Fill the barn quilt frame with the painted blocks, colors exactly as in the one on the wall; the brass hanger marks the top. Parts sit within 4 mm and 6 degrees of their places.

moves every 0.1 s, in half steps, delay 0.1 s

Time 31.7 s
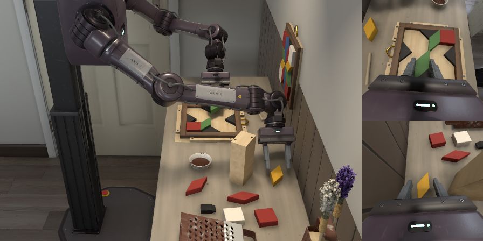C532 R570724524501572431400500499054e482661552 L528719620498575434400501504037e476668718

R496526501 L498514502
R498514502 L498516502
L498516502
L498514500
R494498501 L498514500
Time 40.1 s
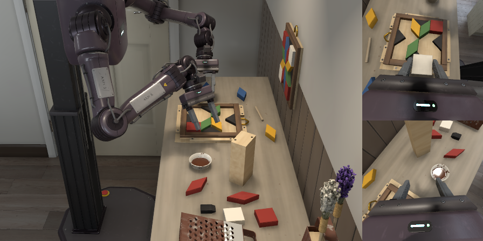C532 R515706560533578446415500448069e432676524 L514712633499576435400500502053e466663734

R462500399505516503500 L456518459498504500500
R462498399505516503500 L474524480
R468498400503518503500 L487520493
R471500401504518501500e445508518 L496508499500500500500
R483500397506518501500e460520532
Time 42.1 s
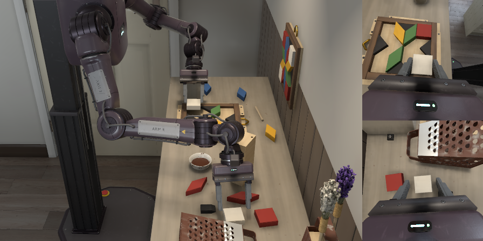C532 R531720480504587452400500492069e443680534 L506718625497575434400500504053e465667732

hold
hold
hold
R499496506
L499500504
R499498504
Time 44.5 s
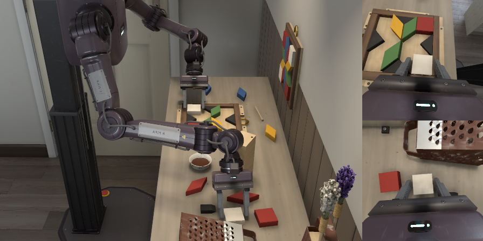C532 R531727480504588452400500491053e442681535 L506724626497575434400500504061e464668731

R498498502500500500490
R498498502500500500490
R498486502500500500490 L500488502
R498466502 L501470504500498500500
R497444503 L508460512500492500493
R494422509500498500500 L517462524498480500500e486492517
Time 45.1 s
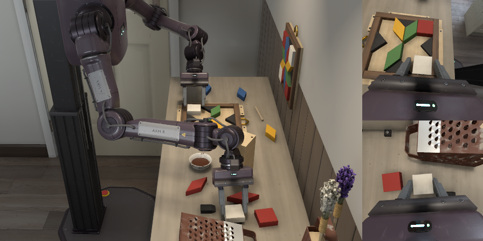C532 R531719480504588452400500491053e442681534 L508718627500575434400500499061e464666732

R481414520500492500500 L525470534498472500500
R464418539500486500500 L528478539498468500500
R450440556500482500500 L530482540498466500500
R437466568500478500500e434522520 L532484540498466498500
R434486575500474502500e422524527 L532486540498468498500
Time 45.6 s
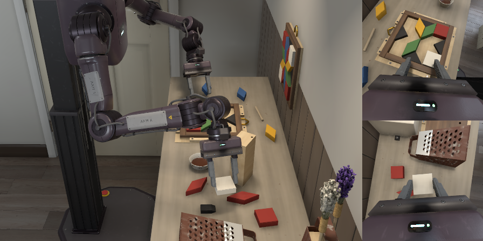C532 R521703491512588453403501477053e431685537 L516713637519574436404500471060e456663740

R436496582500472502500 L531488542498468500500
R449500587500470500500 L528490539498468500500
R464502592500468500500 L527490535498470498500
R480502596500466500500 L522492530500476498500
R496500596502464500500 L517494522500482500500
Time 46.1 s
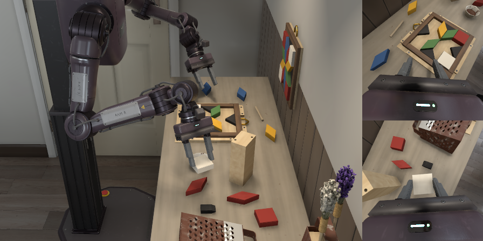C532 R509702518526587459416500446053e411689547 L524710648538573444417500444054e451659745

R511500593502466500500 L511496513498488500500
R524500594500466500500
R532500594500464500500e515502499
R538500593502464500500
R542500592502466500500
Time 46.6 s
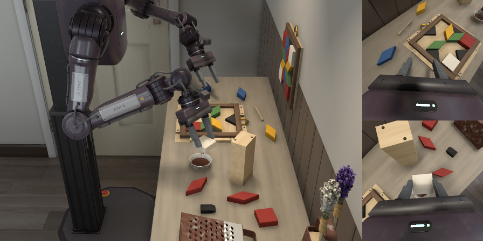C532 R516702542537588469436499423053e413690549 L525710649540573445419500441054e450659746

R542500594500466498500
R542498594500466498500
R542498594502466500500
R542500594502464500500
R540500593500464498500
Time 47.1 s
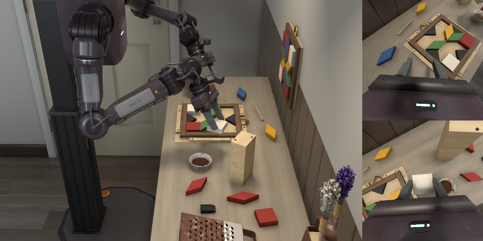C532 R529703571546588484468500405053e425692554 L525710649540573445419500441054e450659746

R541506591500466498500
R541516589502466500500
R533532579502470500500
R523552559500478498500
R513558534500486498500
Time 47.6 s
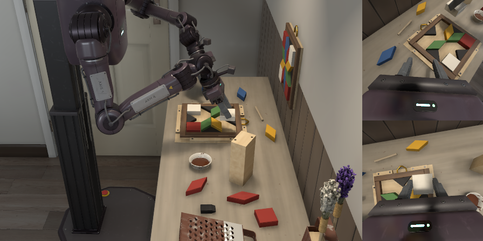C532 R539712592548588497494499400053e433693560 L525710649540573445419500441054e450659746

R504548511
R500530502
R498512498
hold
hold
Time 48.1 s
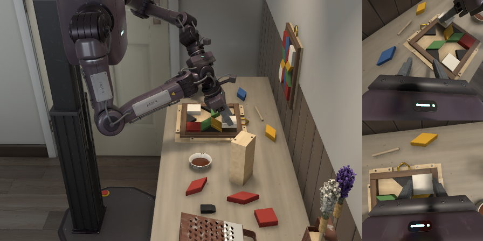C532 R539718593548587498495500400053e433692558 L525710649540573445419500441054e450659746

hold
hold
R497500497
R497500495 L497498495
hold
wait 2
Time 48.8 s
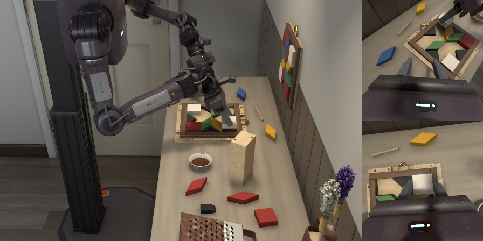C532 R539718593548587498495500400053e433692558 L525710648540573445419500441054e450659746

R500502500
R500506500
R500512500
R498514500
R498514498
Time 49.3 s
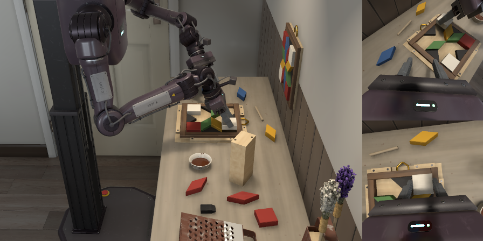C532 R540721593548587498496500400053e433692557 L525710648540573445419500441054e450659746

R498516498
R498516500
R496514499e497502503
Re496502507
R498502500 L498498500
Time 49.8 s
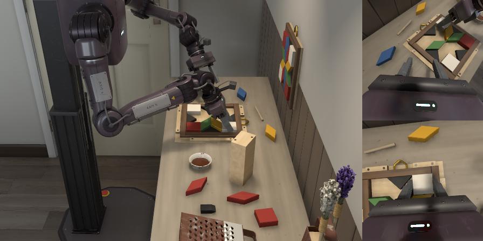C532 R540724593548587498495500400053e432692556 L525710648540573445419500441054e450659746

hold
hold
R498498500500500500510
R498498500500500500508
hold
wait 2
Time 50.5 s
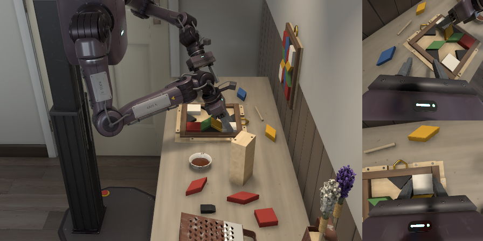C532 R540725593548587498495500400063e432692556 L525710648540573445419500441054e450659746

hold
R497496497
R497478497 L500500502502492500500
R497464497 L499500506502486500500
R498474500e509500506
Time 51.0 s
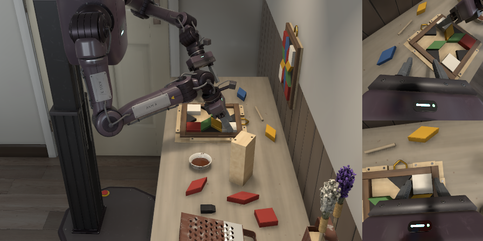C532 R540721593549587498496500400061e432692557 L525710649542573447422500438054e449659746

R498490500e515496495
R498498498500498500500e519496490
Re519496490
R498500498e521494490
Re525492489
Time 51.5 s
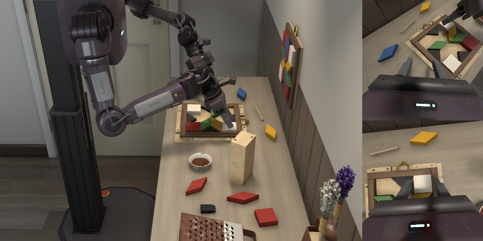C532 R540719593549587498496500400061e437691554 L525710649543573448423500436054e449659746

Re525490487
Re528488486
Re533486483
Re536484477
R498498500500500500493e536480476 L498498500500498500500
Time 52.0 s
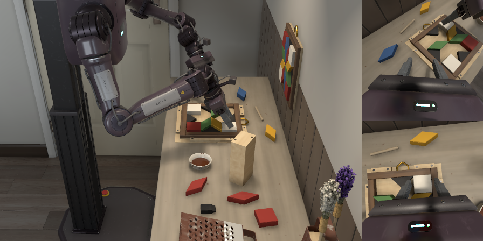C532 R540719593549587498496500400061e444687549 L525710649543573448423500436054e449659746

R490486481500498498500e516484477 L499498504500490500500
R480468454500494498500e490500490 L500502510500478500500
R469468431501490496500e465500473 L499502512500468498500
R462482415501486494500e447478426 L501502515500464498500
R459492409501484494500 L501502515500464500500
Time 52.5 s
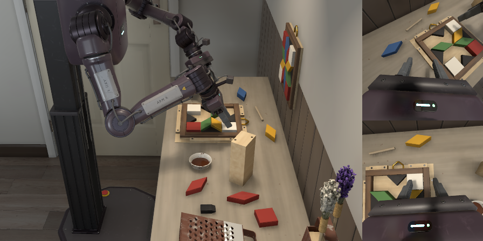C532 R535714582551586501502500400054e439684537 L526711652553573457436500423054e446660746

R462496407502486492500 L500502516500464500500
R463500409500486492500 L500502516500464500500
R461498411500484492500e414444437 L500504518500464500500
R461498411502484492500e416446454 L499504520500464500500
R461498413502486492500e421448469 L497504520502464500500
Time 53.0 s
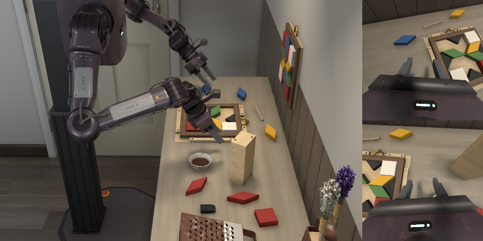C532 R523714553557582511519500402054e414668517 L527712657565573480470500405054e443664744

R461498411502486492500e428456483 L497504520502464500500
R461500411501486494500e435468495 L500502518500464500500
R461500411501486494500e446478504 L499504520500464500500
R461500411502486492500 L499504520500464500500
R464508418502486492500 L497504520500464500500
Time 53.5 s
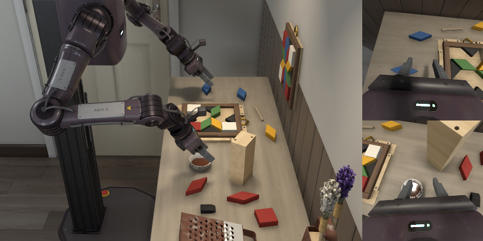C532 R514713531560578520531500405054e397660515 L526713662567574501501500400054e449665741

R467516429501488494500 L497504520500464500500
R475522447501492496500 L497504520500464500500
R484528470500496498500 L495504521500464500500
R492522488500498500500 L495504521500464500500
R496508499 L494504519500464500500
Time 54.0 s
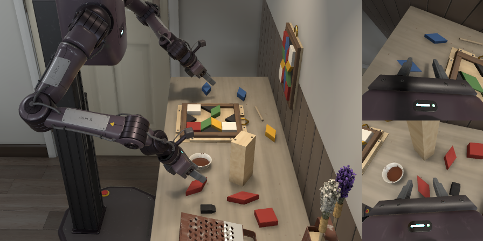C532 R507720515561575526539501408054e394658516 L526714667563574524536500407054e458665737

L493506521500462500500
L493504521500462500500e522512474
L494504519500464500500
L494506517500464500500
L494508519500464500500
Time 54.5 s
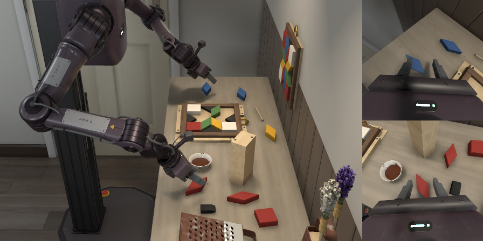C532 R507720515561575526539500408054e394658516 L524716673548574546569500428054e464669730

L494508519500466500500
L492508517500466500500
L492508517500468500500
L493508515500474500500
L493512511500480500500
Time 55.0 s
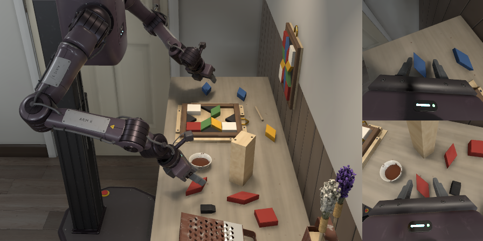C532 R507720515561575526539500408054e394658516 L523718677533574558587500451054e465672725

L497508505500488500500
L497502503
hold
hold
hold
hold
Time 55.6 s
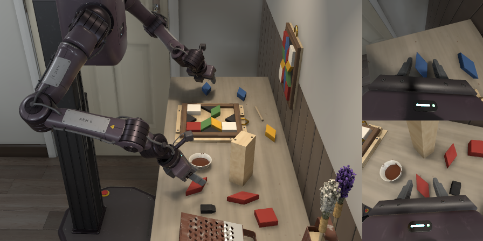C532 R507720515561575526539500408054e394658516 L523720677529574561590500457054e465673724

L500500502
R499498504 L501500504
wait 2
L497498503
hold
L497502503
L495514503498500500500
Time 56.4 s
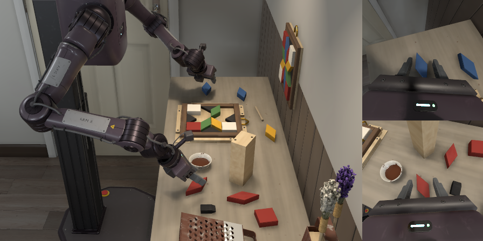C532 R508720516561575526539500408054e394658516 L523720678529574560590500457054e465673724

L495526503
L495530503
L496528501
L498518502
hold
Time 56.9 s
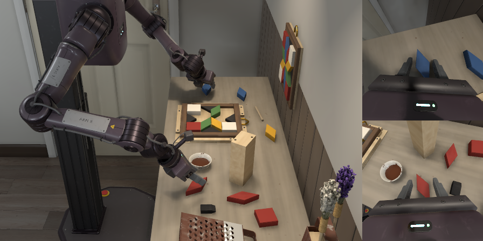C532 R508720516561575526539500408054e394658516 L522727678529575560590500457054e464674723

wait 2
L498498502500500500460
L498500502500500500460
L500500502498500500460
hold
L498498502
L498498502500500500460
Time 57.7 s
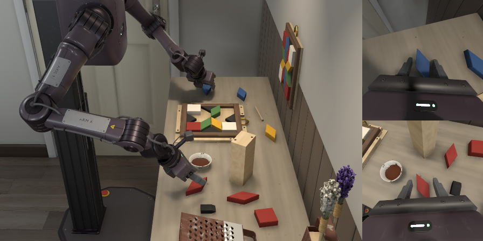C532 R508720516561575526539500408054e394658516 L522727678529575560590499457040e463674724

L498498502500500500490
L500498502500500500490
L500488502500500500490
L498468502
L504448493500504500500
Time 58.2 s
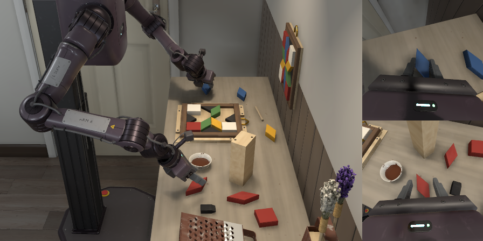C532 R508720516561575526539500408054e394658516 L522722678529575559590500457037e464674724

L514436476500514500500
L523442462500522500500e514502483
L534460452500530500500
L535478445500534500500
L536490441500534498500
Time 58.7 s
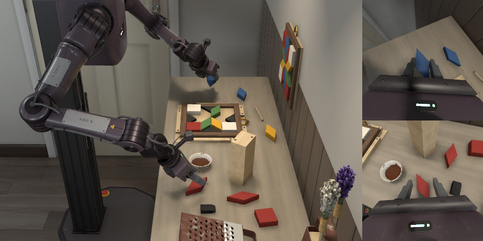C532 R508720515561575526539500408054e394658516 L531711665543575551576500435037e468674720

L534498440500536498500
L530500441500536500500
R497496503 L522498439498534500500
L518498439498534500500
L512500437500536500500
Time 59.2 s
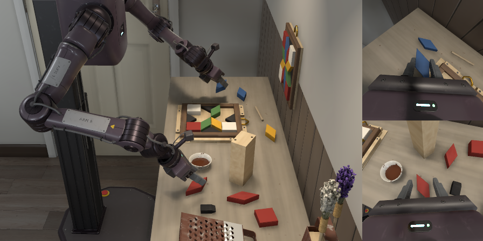C532 R507720516561575526539500408054e394658516 L538711649556575535553500415037e472675713

L507500434500536500500
L501498434498534500500
L495498433498534500500
L491500432500536500500
L489502432500536500500
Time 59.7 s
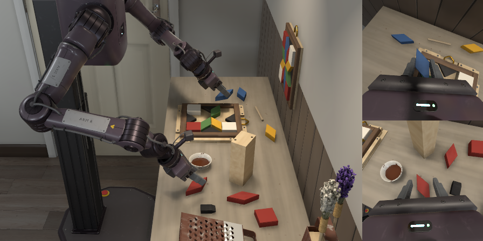C532 R507720516561575526539500408054e394658516 L538711628565575512518501402037e474676707

L488506436498534500500
L489512442498530500500
L490520455500522500500
L492528473500514500500
L494522488498508500500
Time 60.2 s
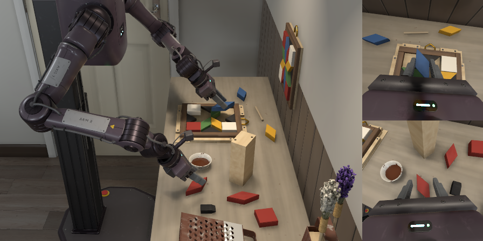C532 R507720516561575526539500408054e394658516 L536716615566575498497500400037e475676703

L498510500
hold
L498498502
hold
hold
R498512502 L500508502
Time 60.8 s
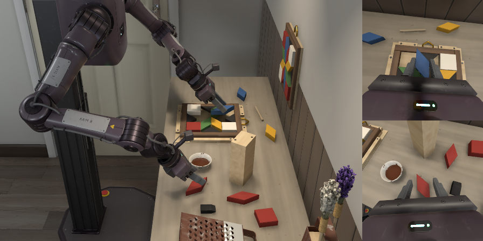C532 R508720516561575526539500408054e394658516 L536718615566575497496500400037e476675704

R495524503 L500516502500502500500
R495526503498502500500 L500518502
R496524501 L499518504
R498514502 L498518502
L498516502
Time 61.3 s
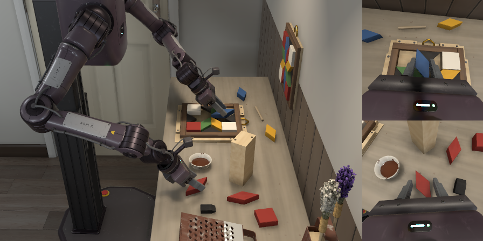C532 R507726516561575525539500408054e394659517 L536723615566575497495500400037e477675704

L498510502
R497498503
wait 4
R498498502500500500460 L500498502500500500510
R498498502500500500460 L500498502500500500509
R498498502500500498460
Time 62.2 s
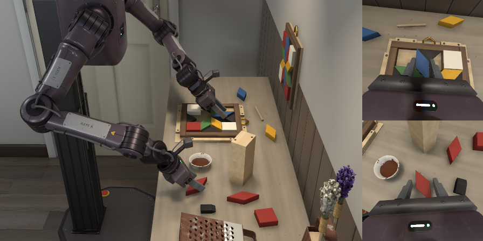C532 R507726516561575525539500408054e393659517 L536724615566575497495500400037e477674704

hold
R498498502500500500500
R500498502500500500460
R500498502500500500490
R498498502500500500490
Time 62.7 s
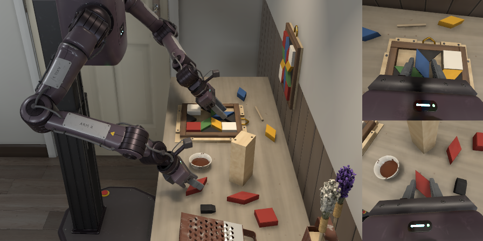C532 R507726516561575526539500408036e393660517 L536724615566575497495500400046e477674704

R498486502498500500490 L497488503
R498468502 L497466505
R502446511500502500500 L500456518500510498509
R506432526500508500500e496500501 L504460538500522498500e465510547
R512434546500516500500e496510509 L504470552500530500500
R521450568500526500500e501518515 L505478559498534500500
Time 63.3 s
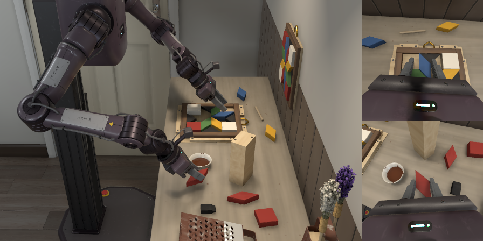C532 R509713521563575521532500405036e391659518 L537715621565575487481500402055e469677713

R526470582500532500500e509526514 L506486561498534498500
R528488584500534500500 L507492559500534498500
R528496584500534498500 L507494559500536500500
R528498584500534498500 L505492559500536500500
R528498584500534500500e548548523 L503492560500534500500
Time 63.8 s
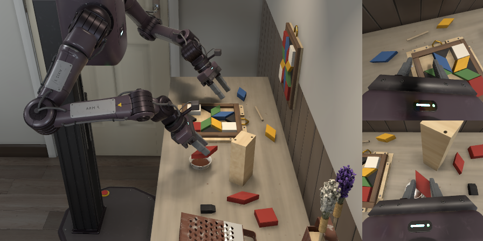C532 R516709542566575502504500400036e397668522 L539712636559574467452500412055e457674729

R527498586500534500500e556548525 L503494560500534500500
R524498582500530500500e564532508 L503494558498534500500
R518498572500526500500e575510486 L503492550498530500500
R516500565500524500500e593492470 L502494544500526500500
R514502563500526500500 L501494539500524500500
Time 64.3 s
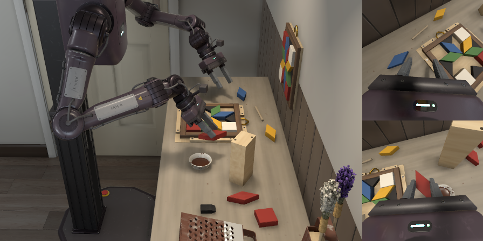C532 R523709564564575483474500403036e417673521 L540711652546573451427500431055e455663741

R514502563500526500500 L501494539500524500500
R517502568500526500500 L500496537500522500500
R520502581502528500500 L501496533498518500500
R521500587502532500500 L498496526498514500500
R521500589500532502500 L497496514500508500500
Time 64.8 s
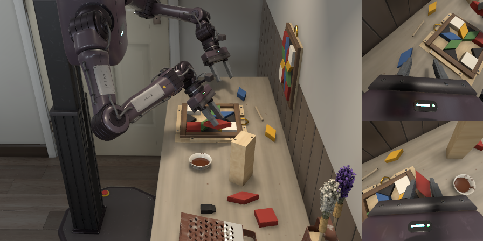C532 R529710583557575466448500414036e450674529 L541710662536573442415500448055e454657745

R522504585500532500500
R519514576500528500500
R515524559500522500500
R506530534502514500500
R501528513502506498500
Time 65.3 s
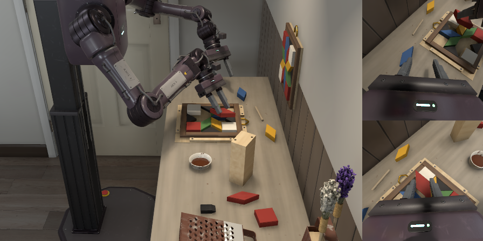C532 R535715604545575451427499432036e466677551 L541710663534573441414500450055e455657745

R498516502
hold
R498500498
hold
hold
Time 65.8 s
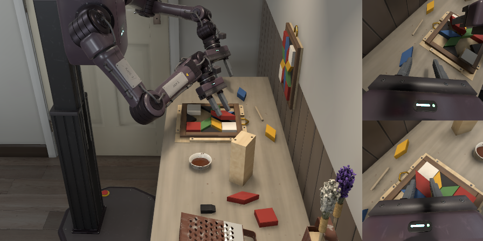C532 R535717604545575452427500432036e466677551 L540710663534573441414500450055e455657745

hold
R497498495 L497498495
hold
hold
hold
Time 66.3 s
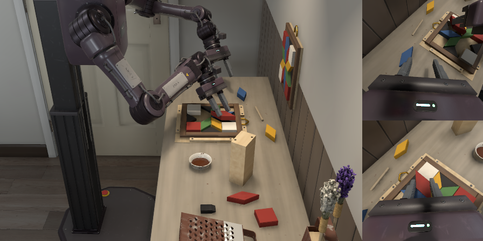C532 R535717604545575452427500432036e466677551 L540710662534573441414500450055e455657745

R498504498
R500508498500502500500
R498514498
R498518498
R498520498
R498518498
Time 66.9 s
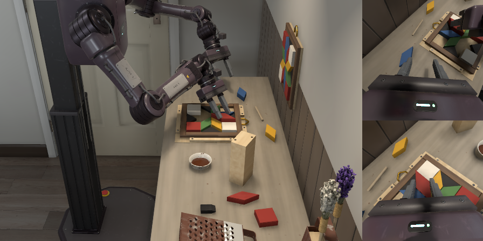C532 R535721603544575451426500433036e466677551 L540710662534573441414500450055e455657745

hold
R496502499
hold
hold
R498498498
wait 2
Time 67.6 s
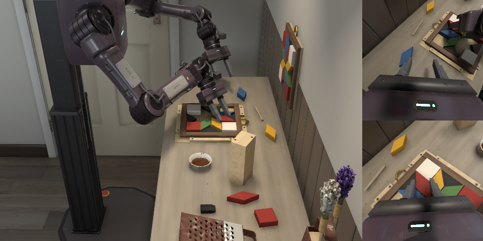C532 R535722603544575451426500433036e466677551 L540710662534573441414500450055e455657745

hold
R498500498500500500510
R498500500500500500509
hold
hold
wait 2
